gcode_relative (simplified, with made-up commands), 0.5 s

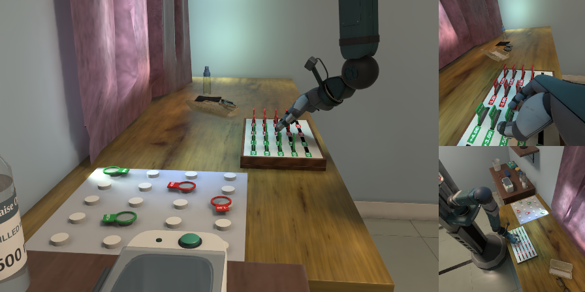R 529 -64 65, 57 45 -69, 48 -86 -17, 17, tips 15 25 124, 15 70 125, 7 44 74. Base. Camera 85 833 354, 54 -77 -33, -82 -58 0

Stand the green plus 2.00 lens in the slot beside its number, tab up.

G91 G1 X0.1 Y-0.4 Z18.8 A0.0 B0.0 C0.0 S16.7
